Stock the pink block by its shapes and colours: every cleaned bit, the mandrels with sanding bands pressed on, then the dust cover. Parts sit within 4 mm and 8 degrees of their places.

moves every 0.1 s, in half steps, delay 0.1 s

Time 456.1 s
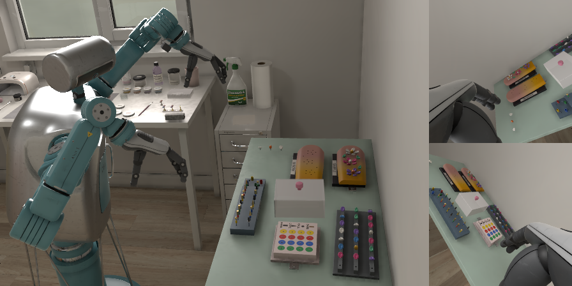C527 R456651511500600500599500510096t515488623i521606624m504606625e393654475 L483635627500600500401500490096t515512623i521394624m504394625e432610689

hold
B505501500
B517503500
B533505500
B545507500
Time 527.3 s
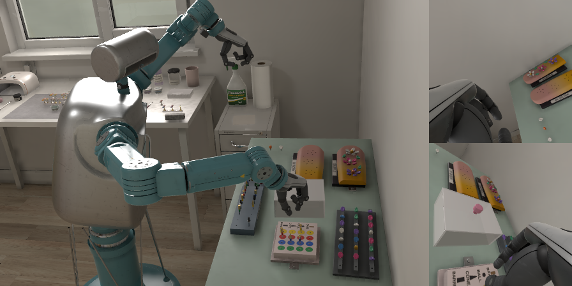C527 R538696535505600503583494555005t515532624i516561625m506544574e448645498 L510635657500600500401500489008t518469606i518437608m506457574e461615717

R433500573
R435500571
R439500567
R444502560
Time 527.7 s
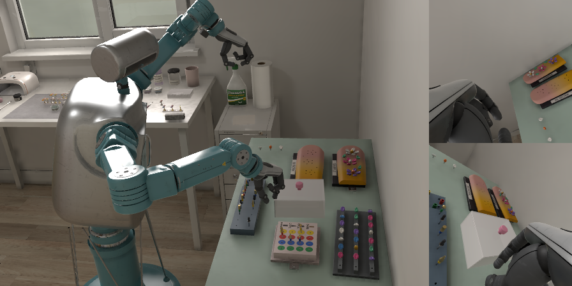C527 R522695552506600503583494555005t515533624i516561625m506544574e441648494 L510635657500600500401500489008t518469606i518437608m506457574e461615717

R457502547
R471500531
R484500518
R493500509
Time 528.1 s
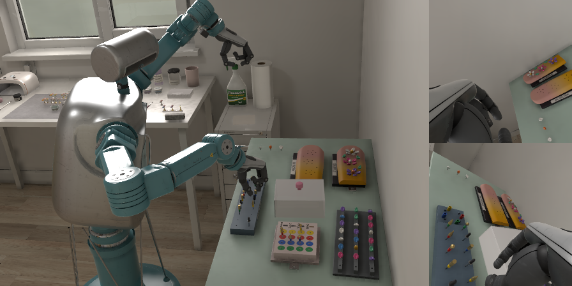C527 R514696560505600503583494555005t515533624i516561625m506544574e440649494 L510635657500600500401500489008t518469606i518437608m506457574e461615717

R496500504
hold
hold
hold
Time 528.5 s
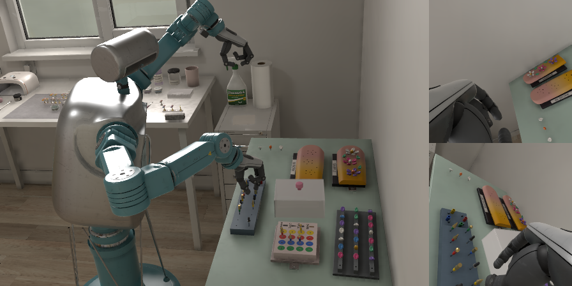C527 R513695562505600503583494555005t515533624i516561625m506544574e440649494 L510635657500600500401500489008t518469606i518437608m506457574e461615717

hold
R500510498
R500522500
R502538500
R502546500e504512498
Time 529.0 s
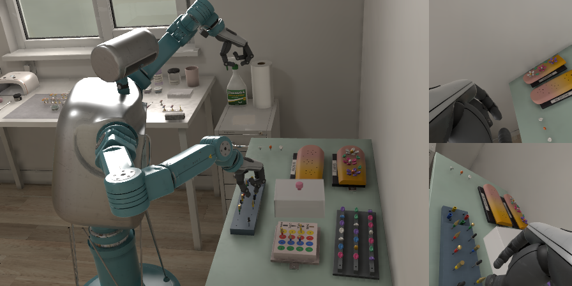C527 R513699562505600503583494555005t515533624i516561625m506544574e440649494 L510635657500600500401500489008t518469606i518437608m506457574e461615717

R500542500e504512498
R500528500t500502500i500498500e502506498
R500516500t500504500i500496500e502502500
R500508500i500495500
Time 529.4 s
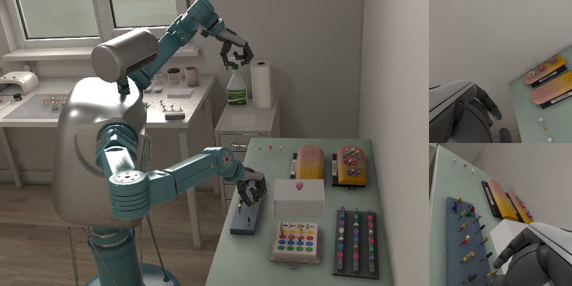C527 R513706562505600503583494555004t515533624i516561625m506544574e441651494 L510635657500600500401500489008t518469606i518437608m506457574e461615717

Rt500504500i501495500
Rt500504500i501495500
Rt500504500i501495500
Rt500502499i500497499
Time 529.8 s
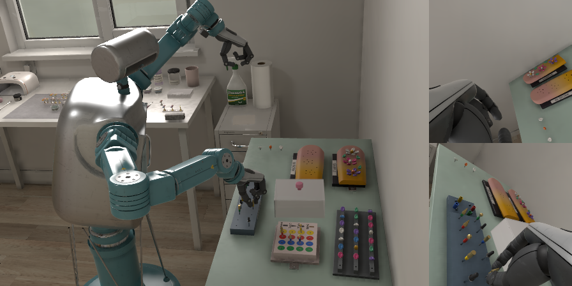C527 R513707562505600503583494555000t515537625i516556626m506544574e441651494 L510635657500600500401500489008t518469606i518437608m506457574e461615717

Rt500503498i500497498m500500498
R500498500m500500497
R500494500t500506499i501495499m500500497
R500490500t500505499m500500497
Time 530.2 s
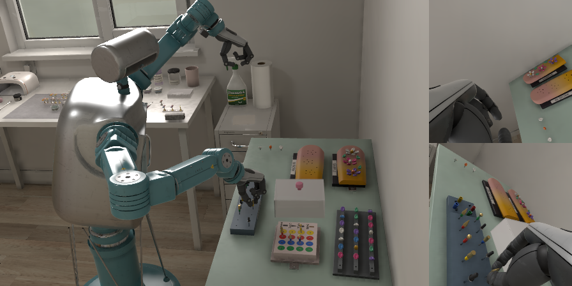C527 R513707562505600503583494555000t515537624i516555625m506544572e441651494 L510635657500600500401500489008t518469606i518437608m506457574e461615717

R500488500
R500484500
R500480500
R500470500
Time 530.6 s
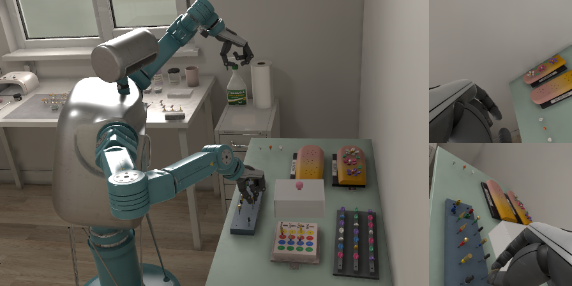C527 R513704562505600503583494555000t515538624i516555626m506544570e441651494 L510635657500600500401500489008t518469606i518437608m506457574e461615717

R502458498
R511444487
R523440469
R539460448
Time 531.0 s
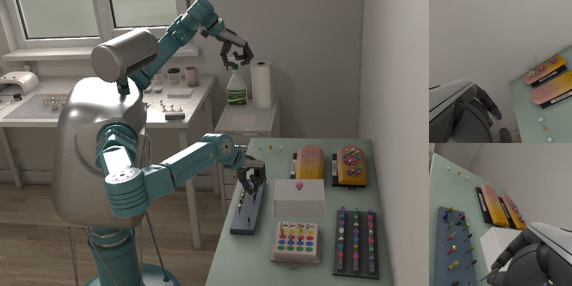C527 R515694560505600503583494555000t515537624i516555626m506544570e440649494 L510635657500600500401500489008t518469606i518437608m506457574e461615717

R551486430
R558498421
R558500419
R558502419
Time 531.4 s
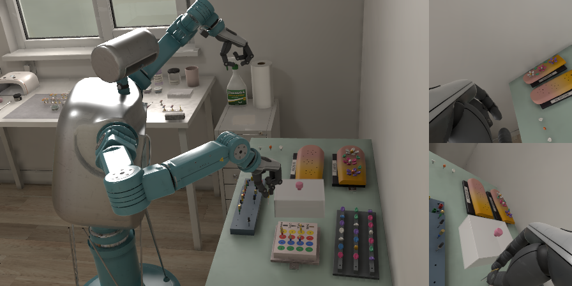C527 R527690543505600504583494555000t515537624i516555626m506544570e441648495 L510635657500600500401500489008t518469606i518437608m506457574e461615717

R556506422
R546524437e525500507
R534542456
R518546476
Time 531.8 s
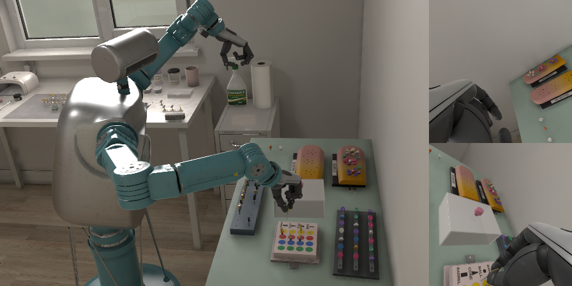C527 R536694530504600504583494555000t515537624i516555626m506544570e445646496 L510635657500600500401500489008t518469606i518437608m506457574e461615717

R505536491
R500522500t501505499m500500499
R500510502
R500504502
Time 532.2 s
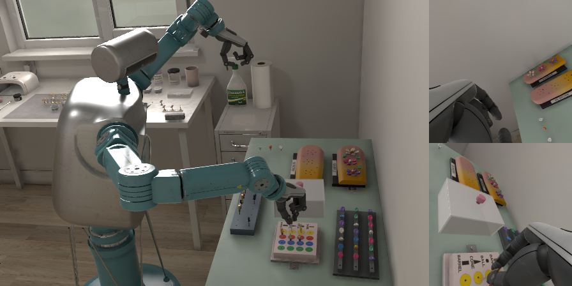C527 R537700528505600503583494555000t515537624i516555626m506544569e447648497 L510635657500600500401500489008t518469606i518437608m506457574e461615717

hold
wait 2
R500500502
R501502506
R501506508
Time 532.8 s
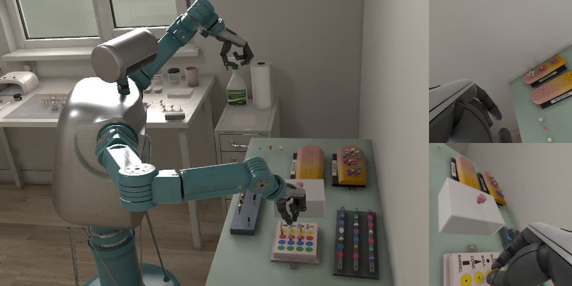C527 R538701528505600503583494555000t515538625i516555626m506544569e447648497 L510635657500600500401500489008t518469606i518437608m506457574e461615717

R503506506
R504506502
hold
R502504500
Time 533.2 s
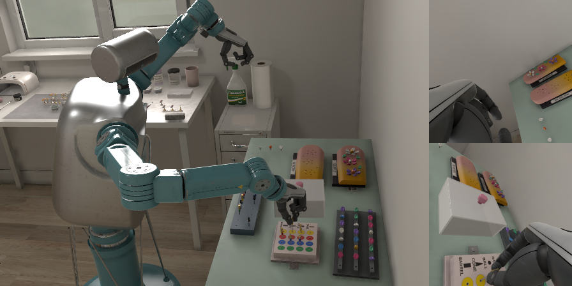C527 R538702529505600503583494555000t515538625i516555626m506544569e448647497 L510635657500600500401500489008t518469606i518437608m506457574e461615717

R502504500
R500506500
hold
hold
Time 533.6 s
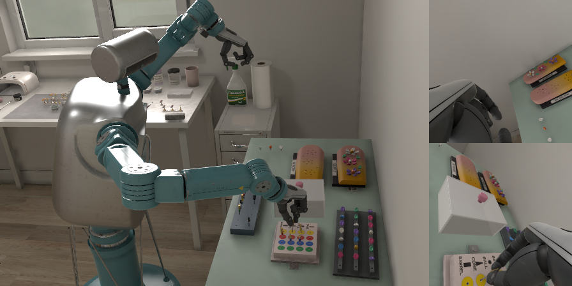C527 R538703529505600503583494555000t515538625i516555626m506544569e448648497 L510635657500600500401500489008t518469606i518437608m506457574e461615717

hold
R500504500
R498510500
R498512500
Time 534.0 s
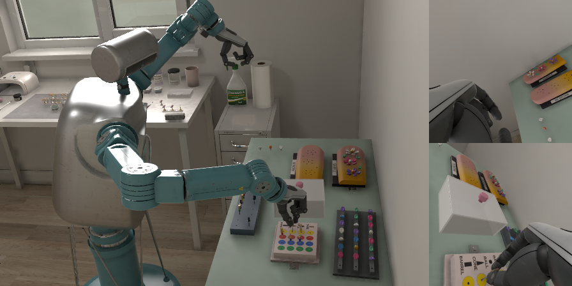C527 R538703529505600503583494555000t515538625i516555626m506544569e448648497 L510635657500600500401500489008t518469606i518437608m506457574e461615717

R498512498t501503499i500496499
R500508498t500501500i500499500
R500504500t500499500i500501500
Rt500499500i500501500
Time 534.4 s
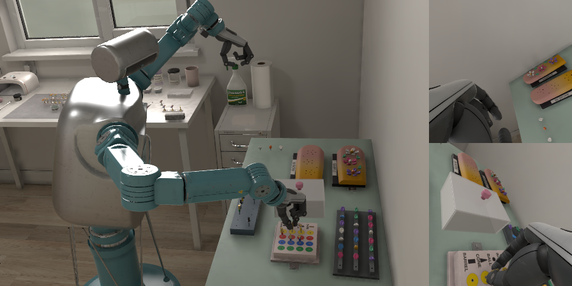C527 R538705529505600503583494555000t515537625i516555626m506544569e448648497 L510635657500600500401500489008t518469606i518437608m506457574e461615717

Rt500498500i500502500
Rt500497500i500503500
Rt500495500i499506500m500500501
Rt500497500m500500502
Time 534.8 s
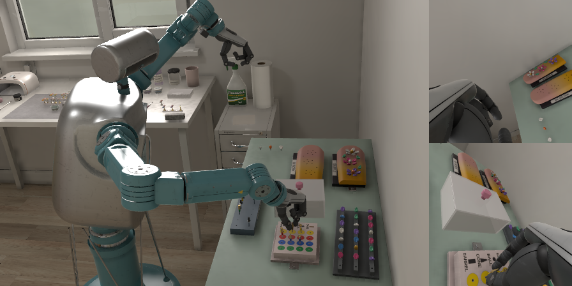C527 R538706529505600503583494555001t515534625i516558626m506544569e448648497 L510635657500600500401500489008t518469606i518437608m506457574e461615717

R500494500i499503500m500499503
R500482500i500501499m500499503
R496464502i500500499m500500502
R493448507m500500502
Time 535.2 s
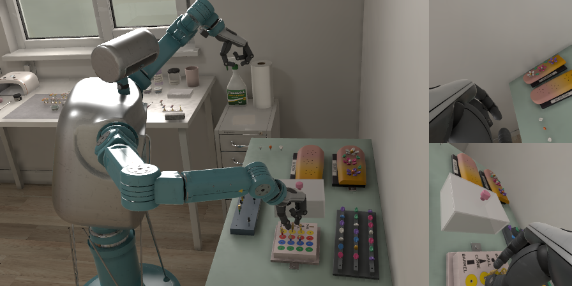C527 R538703529505600503583494555005t515532625i516561626m506543572e447648497 L510635657500600500401500489008t518469606i518437608m506457574e461615717

R470452521m500501502
R444472542
R427490554
R424496558
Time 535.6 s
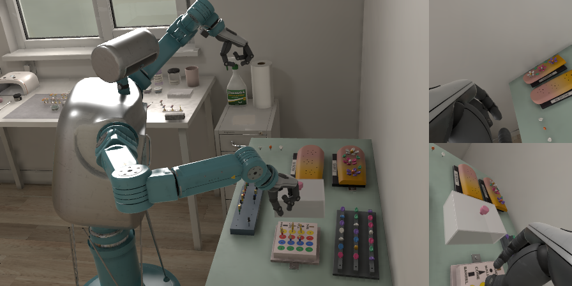C527 R529695536505600503583494555006t515532625i516561625m506544574e440651494 L510635657500600500401500489008t518469606i518437608m506457574e461615717

R424498560
R424500560
R428502556
R435500549
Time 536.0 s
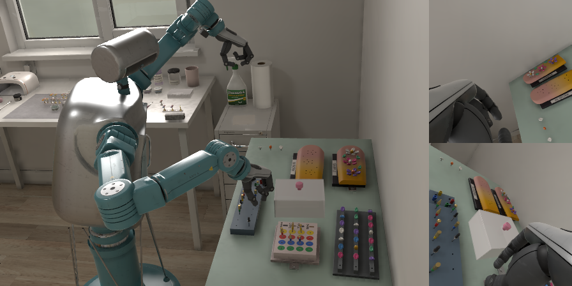C527 R513695548506600503584494555006t515532625i516561625m506544574e432659492 L510635657500600500401500489008t518469606i518437608m506457574e461615717

R450500540
R467500528
R480500516
R489500507
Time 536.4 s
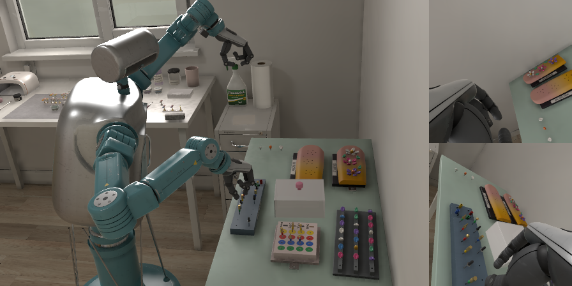C527 R504695555505600503584494555006t515532625i516561625m506544574e430661491 L510635657500600500401500489008t518469606i518437608m506457574e461615717

R496500502
hold
hold
R502510500
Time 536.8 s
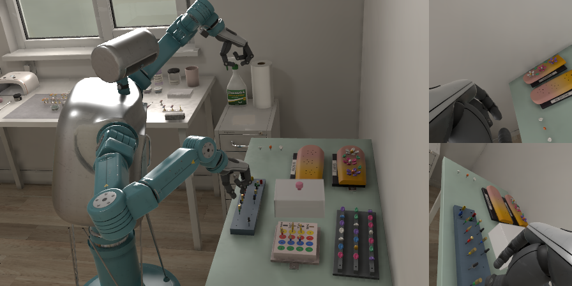C527 R503695556505600503583494555006t515532625i516561625m506544574e430662491 L510635657500600500401500489008t518469606i518437608m506457574e461615717

R502522502
R502538502e496498498
R500548500
R500542500
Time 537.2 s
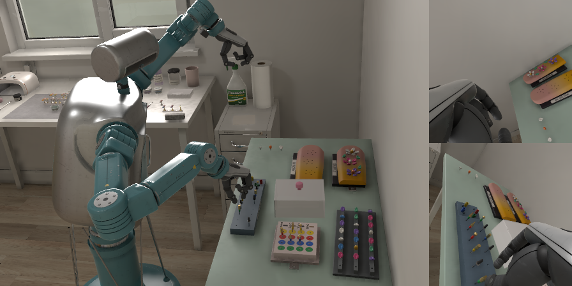C527 R503702557505600503583494555006t515532625i516561625m506544574e429662491 L510635657500600500401500489008t518469606i518437608m506457574e461615717

R500530500t500504499i500498500
R500516500t500506499i501496500
R500508500t500506500
Ri501496500
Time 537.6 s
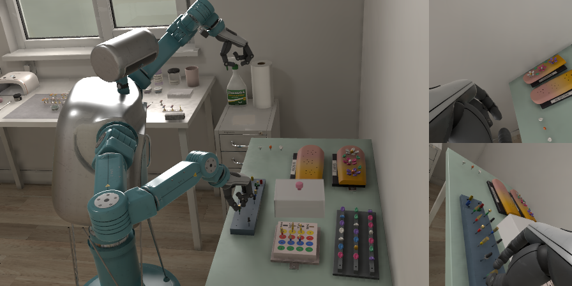C527 R503706557505600503583494555000t515537624i516558625m506544574e429662491 L510635657500600500401500489008t518469606i518437608m506457574e461615717

Rt500503500i500496500
Rt500499500i500496500
Rt500502499i500499499
Rt500505499i500497499m500500498
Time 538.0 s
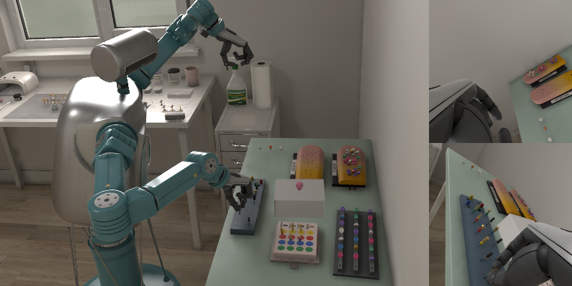C527 R503706557505600503583494555000t515537625i516556626m506544574e429662491 L510635657500600500401500489008t518469606i518437608m506457574e461615717

R500498500t500506498i500498499m500500497
R500494500
R500488500t500504499m500500497
R500486500m500500497
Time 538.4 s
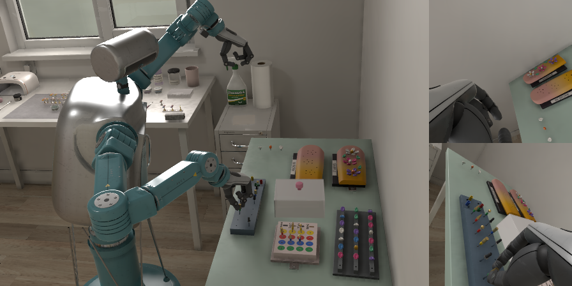C527 R503705557505600503583494555000t515539624i516557626m506544572e429662491 L510635657500600500401500489008t518469606i518437608m506457574e461615717

R500484500i501496499
R500482500
R500472500
R502460498
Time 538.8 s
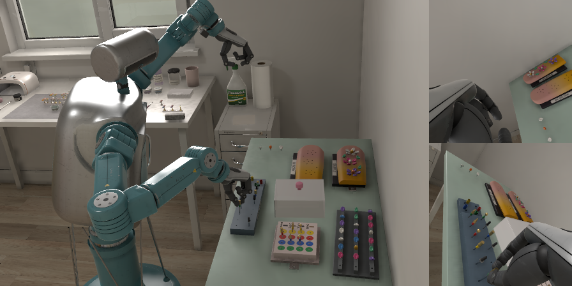C527 R503701557505600503583494555000t515538624i516556626m506544569e429662491 L510635657500600500401500489008t518469606i518437608m506457574e461615717

R508446483
R518442466
R532462444
R542486425
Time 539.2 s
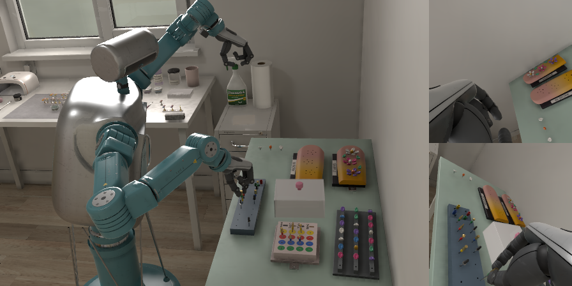C527 R506690552505600503583494555000t515538625i516556626m506544569e430661491 L510635657500600500401500489008t518469606i518437608m506457574e461615717

R547500416
R547502416
R547500416
R547500416
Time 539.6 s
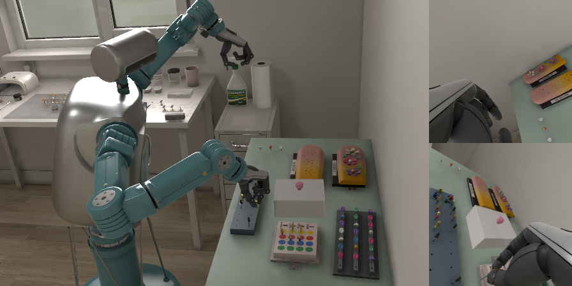C527 R517690532505600504583494555000t515538625i516556626m506544569e430660491 L510635657500600500401500489008t518469606i518437608m506457574e461615717

R547500416
R546504419
R537522434
R527540451
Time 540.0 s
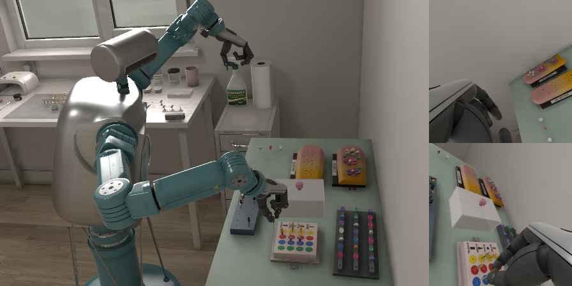C527 R526692515505600504583494555000t515538625i516556626m506544569e435654492 L510635657500600500401500489008t518469606i518437608m506457574e461615717

R515544474
R505536491
R500520500
R498510500
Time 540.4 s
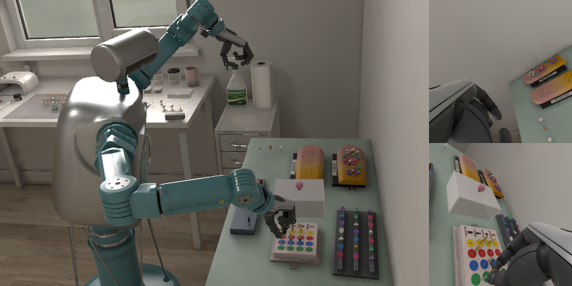C527 R528699512505600504583494555000t515538625i516556626m506544569e436653493 L510635657500600500401500489008t518469606i518437608m506457574e461615717

R500504500
hold
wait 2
R500502504
R501504508
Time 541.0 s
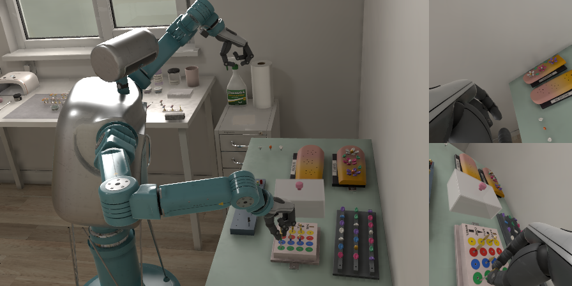C527 R528700512505600503583494555000t515538625i516556626m506544569e436654493 L510635657500600500401500489008t518469606i518437608m506457574e461615717

R501506508
R502506504
R502504502
R502504500
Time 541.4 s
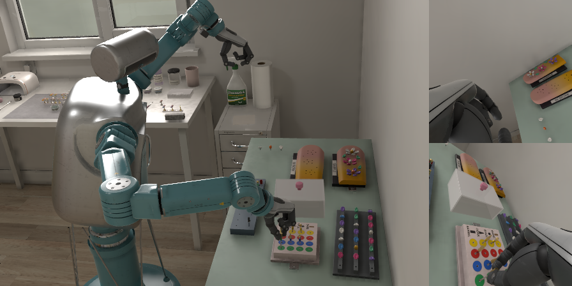C527 R528701513505600503583494555000t515538625i516556626m506544569e436654493 L510635657500600500401500489008t518469606i518437608m506457574e461615717

R502506500
R502506500
hold
hold
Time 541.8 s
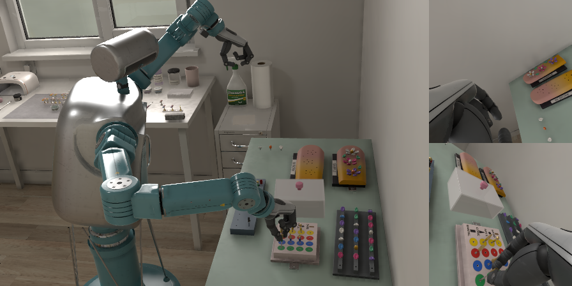C527 R529702513505600503583494555000t515538625i516556626m506544569e437653493 L510635657500600500401500489008t518469606i518437608m506457574e461615717

R498506500
R498510500
R498512500
R498512500t501503499i500497499
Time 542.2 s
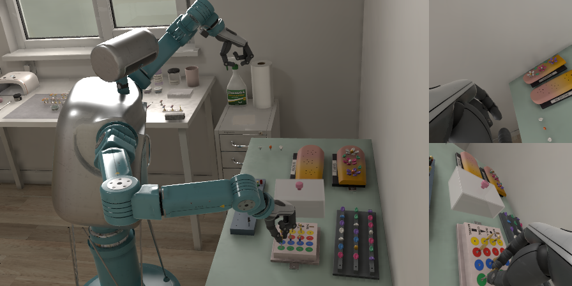C527 R529703513505600503583494555000t515538625i516556626m506544569e437654493 L510635657500600500401500489008t518469606i518437608m506457574e461615717

Rt500501500i500499500
R500504500t500499500i500501500
Rt500499500i500501500
Rt500498500i500502500
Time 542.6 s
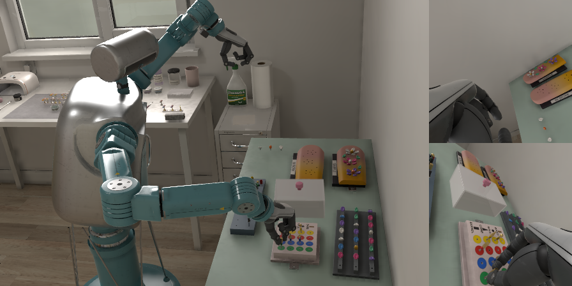C527 R528705513505600503583494555000t515538625i516557626m506544569e437654493 L510635657500600500401500489008t518469606i518437608m506457574e461615717

Rt500497500i500503500
Rt500496500i500504500
Rm500500502
R500492500i499502500
R500480500m500500502
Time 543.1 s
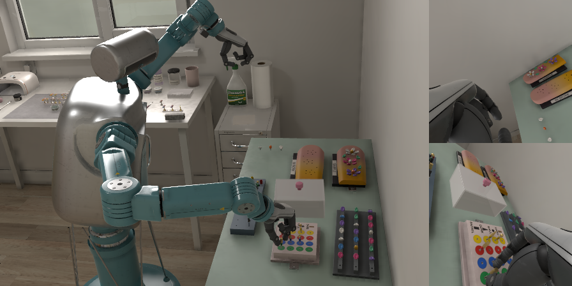C527 R528705513505600503583494555004t515534625i516561626m506544569e437654493 L510635657500600500401500489008t518469606i518437608m506457574e461615717

R497462508m500500502
R496448521m500500502
R489456549m500500502
R483478582m500500502
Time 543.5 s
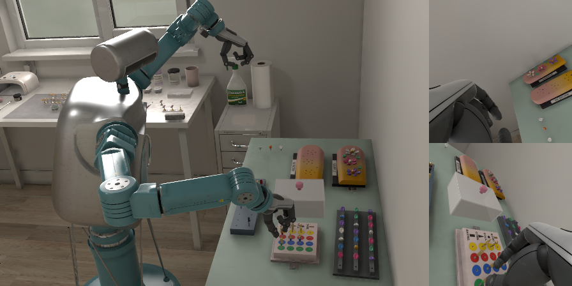C527 R528696516505600503583494555005t515533625i515561626m507544572e436653493 L510635657500600500401500489008t518469606i518437608m506457574e461615717

R479494603
R477500607e508496501
R477500607e514490502
R479500607e525482505
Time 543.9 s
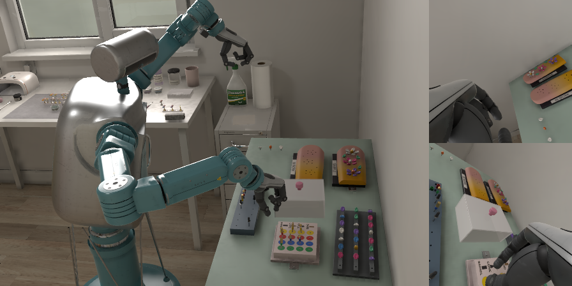C527 R523695538505600503583494555005t515533625i515561626m507544574e437652493 L510635657500600500401500489008t518469606i518437608m506457574e461616717

R477500607e531470511
R477500607e538460516
R478500599e543456522
R482502590e545458525
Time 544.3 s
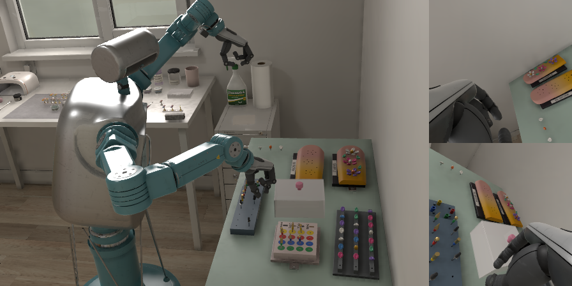C527 R519695558505600503583494555005t515533625i515561626m507544574e443647495 L510635657500600500401500489008t518469606i518437608m506457574e461615717

R485502570e537468522
R489500547e526478517
R495498527e515488510
R498500514
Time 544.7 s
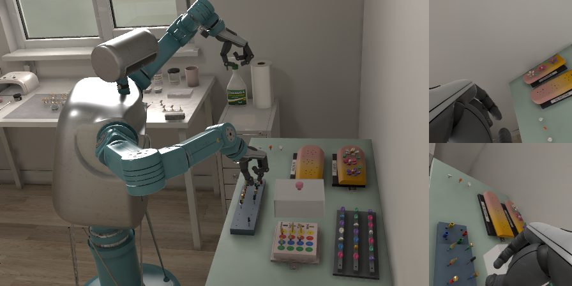C527 R516695573505600503583494555005t515533625i515561626m507544574e451639500 L510635657500600500401500489008t518469606i518437608m506457574e461615717

hold
hold
hold
hold
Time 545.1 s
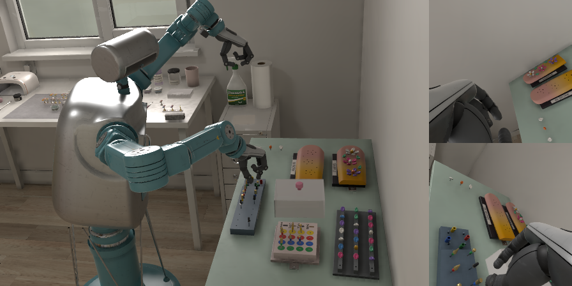C527 R516695575505600503583494555005t515533625i515561626m507544574e452639501 L510635657500600500401500489008t518469606i518437608m506457574e461615717

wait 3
R502508500
R504520500
R502538500
R500548500
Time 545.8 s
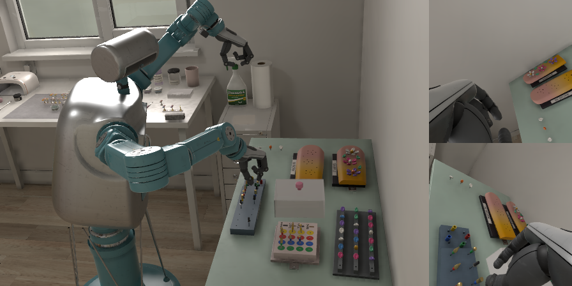C527 R516698575505600503583494555005t515533625i515561626m507544574e453639501 L510635657500600500401500489008t518469606i518437608m506457574e461615717

R500542500
R500530500t500504500i500497500
R500516500t500506500i500495500
R500508500i501494500
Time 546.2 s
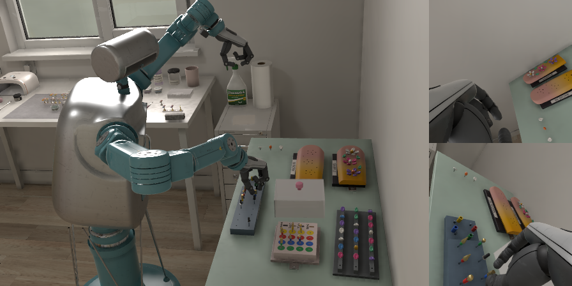C527 R516705575505600503583494555004t515533625i515561626m507544574e454641501 L510635657500600500401500489008t518469606i518437608m506457574e461615717

Rt500506500i501494500
Rt500502500i501494500
Rt501504498i501496498
Rt501505498i501496498m500500498
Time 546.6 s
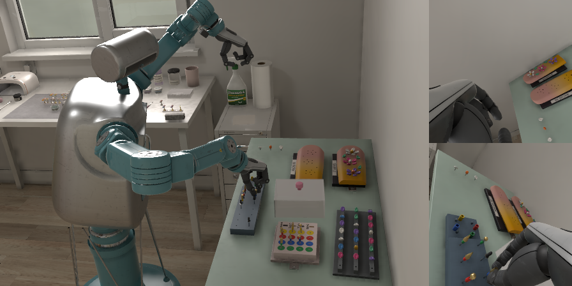C527 R516706575505600503583494555000t515538625i516556627m507544574e454641501 L510635657500600500401500489008t518469606i518437608m506457574e461615717

Rm500500497
R500496500t500504499m500500497
R500492500m500500497
R500490500
